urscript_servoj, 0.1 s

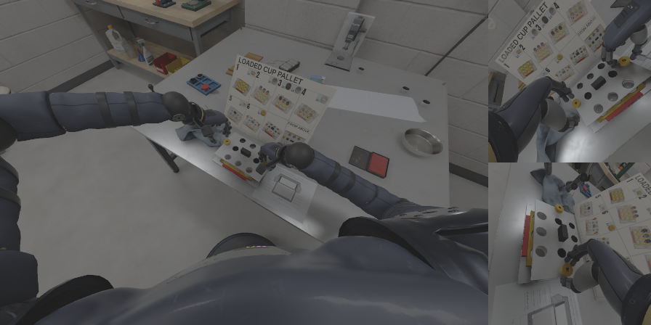R joints 11 42 -37 131 18 -79 39, 421 -164 800, 1 -1 -100, 97 23 0, 30, tips 14 24 125, 24 69 125, 6 69 125, -10 42 57, -22 41 52. L joints 94 29 -110 101 74 -36 26, 525 -1 879, 0 0 -100, -56 83 0, 37, tips 15 -21 124, 24 -73 126, 6 -73 125, -10 -40 66, -21 -39 60. Torso joints 660. Base. Camera 116 -14 1356, 51 -10 -86, -19 -98 0
servoj([0.1991, 0.7315, -0.6414, 2.2867, 0.3195, -1.3790, 0.6864]) # right
rq_move(176) # right
set_thumb([0.014, 0.024, 0.125]) # right
set_index([0.024, 0.069, 0.125]) # right
set_middle([0.006, 0.069, 0.125]) # right
set_ring([-0.010, 0.042, 0.057]) # right
set_little([-0.022, 0.041, 0.052]) # right
servoj([1.6381, 0.5030, -1.9272, 1.7644, 1.2869, -0.6275, 0.4455]) # left
rq_move(157) # left
set_thumb([0.015, -0.021, 0.124]) # left
set_index([0.024, -0.073, 0.126]) # left
set_middle([0.006, -0.073, 0.125]) # left
set_ring([-0.010, -0.040, 0.066]) # left
set_little([-0.021, -0.039, 0.060]) # left
set_torso([0.660])
set_base([0.000, 0.000, 0.0000])

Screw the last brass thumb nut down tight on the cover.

servoj([0.2786, 0.8802, -0.6710, 2.2184, 0.6793, -1.1226, 0.3006]) # right
rq_move(227) # right
set_thumb([0.015, 0.034, 0.123]) # right
set_index([0.023, 0.065, 0.125]) # right
set_middle([0.006, 0.065, 0.124]) # right
set_ring([-0.010, 0.041, 0.065]) # right
set_little([-0.021, 0.040, 0.058]) # right
servoj([1.6381, 0.5033, -1.9273, 1.7638, 1.2882, -0.6274, 0.4440]) # left
set_ring([-0.010, -0.040, 0.065]) # left
set_base([0.000, 0.000, -0.0001])
